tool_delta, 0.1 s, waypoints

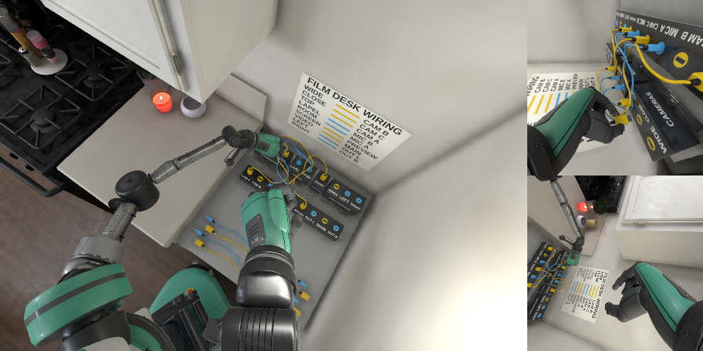R 77 431 108, 62 67 41, -55 0 84, 16, tips 15 25 124, 15 68 125, 7 44 74, -10 40 66, -21 39 59. L 127 910 477, 43 68 59, -83 4 55, 7, tips 16 -31 125, 16 -61 126, 7 -45 63, -10 -43 56, -22 -42 51. Base. Camera 1028, 8 93 36, 100 -8 0

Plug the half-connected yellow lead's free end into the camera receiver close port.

R500500500502500501501t500500500i500500500m500499499r500500500l499500500 L504502506500501500493t502484495i502516494m500501501r500500500l501500500 B500499499
